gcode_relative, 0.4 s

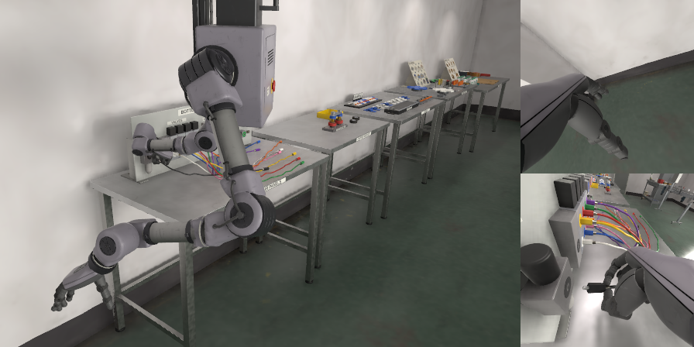R 462 -532 102, 32 -29 -90, -77 -63 -7, 0, tips 13 36 108, 21 52 110, 5 46 62, -12 43 56, -28 40 51. L 311 392 64, 0 0 -100, -100 0 0, 96, tips 15 12 123, 26 -105 124, 5 -106 125, -16 -106 122, -40 -102 103. Base. Camera -229 1215 764, 12 -93 -36, -99 -14 2

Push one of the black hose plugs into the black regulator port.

T1 G91 G1 X17.6 Y-11.5 Z0.1
